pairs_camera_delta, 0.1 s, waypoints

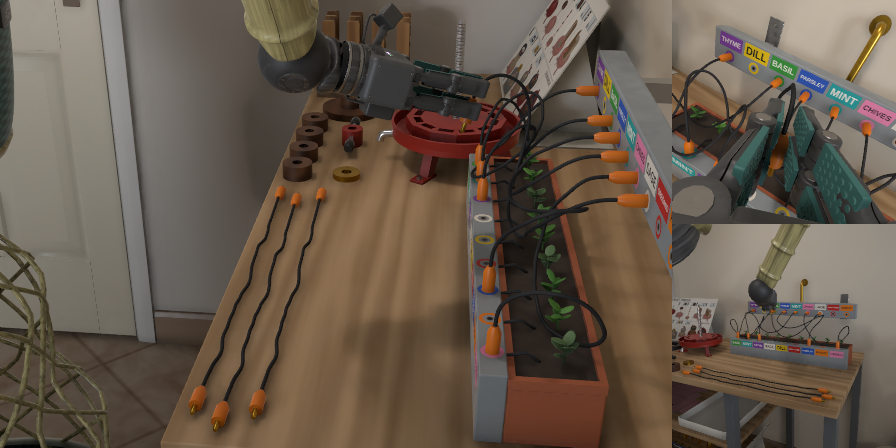R 165 -162 1164, 93 16 32, 24 42 -88, 13. Base. Camera 642, 0 -89 -45

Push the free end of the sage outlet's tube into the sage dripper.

position x=+19 y=+35 z=+38 rotation rx=+3.4 ry=+6.4 rz=-8.2 grip=-12 | base forward=+0 left=+0 turn_left=-0.1
